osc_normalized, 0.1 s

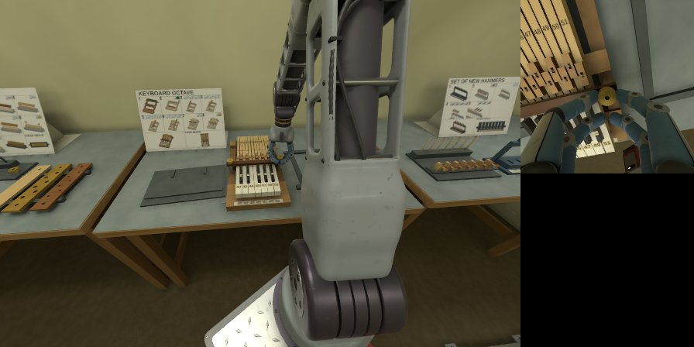R 708 -252 101, -6 5 -100, -69 -73 1, 21, tips 18 -18 146, 18 19 147, -18 10 144, -18 -10 143. Base. Head -35 43. Camera 289 142 542, 60 -42 -68, -58 -82 0

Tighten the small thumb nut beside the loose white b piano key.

[0.022, 0.010, -0.001, -0.002, -0.003, -0.363, 0.92, -0.001, 0.009, -0.001, 0.000, -0.006, 0.000, 0.000, -0.015, 0.000, 0.000, 0.009, 0.002, 0.000, 0.000, 0.000, 0.000, 0.000]
